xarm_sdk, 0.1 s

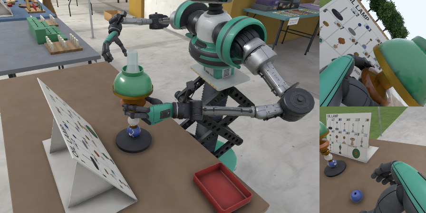R 476 -169 203, -28 64 -72, 92 40 0, 72, tips 15 3 124, 21 90 125, 4 90 125, -12 91 122, -27 92 108. L 515 238 184, 60 -80 -1, -80 -60 -1, 84, tips 14 4 125, 23 -97 126, 5 -94 126, -10 -40 59, -21 -40 53. Base. Camera 711 898 618, -34 -76 -55, -92 38 5
right.set_servo_cartesian([476.0, -169.1, 202.7, -179.9, -44.3, 113.2])
right.set_gripper_position(637)
right.move_thumb(15.0, 3.3, 124.0)
right.move_index(21.0, 90.2, 125.1)
right.move_middle(4.1, 90.3, 125.3)
right.move_ring(-12.4, 91.3, 121.6)
right.move_little(-27.3, 92.1, 107.9)
left.set_servo_cartesian([514.9, 237.8, 183.9, -128.1, -89.5, -105.4])
left.set_gripper_position(744)
left.move_thumb(14.5, 3.5, 125.2)
left.move_index(23.4, -96.5, 126.2)
left.move_middle(5.0, -94.4, 125.6)
left.move_ring(-9.7, -40.0, 58.7)
left.move_little(-21.2, -39.5, 53.1)
base.move(0.0, 0.0, 0.0)

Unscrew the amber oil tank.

right.set_servo_cartesian([474.8, -169.1, 203.5, -180.0, -44.2, 113.3])
right.set_gripper_position(640)
right.move_thumb(15.1, 3.0, 124.0)
right.move_index(21.0, 90.4, 125.1)
right.move_middle(4.0, 89.7, 125.3)
right.move_ring(-12.5, 91.1, 121.6)
right.move_little(-27.1, 92.0, 108.0)
left.set_servo_cartesian([514.2, 240.8, 184.6, -129.6, -89.5, -90.8])
left.set_gripper_position(614)
left.move_thumb(14.6, -6.8, 126.8)
left.move_index(22.8, -92.1, 126.8)
left.move_middle(6.5, -86.3, 125.2)
left.move_ring(-9.8, -40.9, 57.0)
left.move_little(-21.1, -40.3, 52.0)
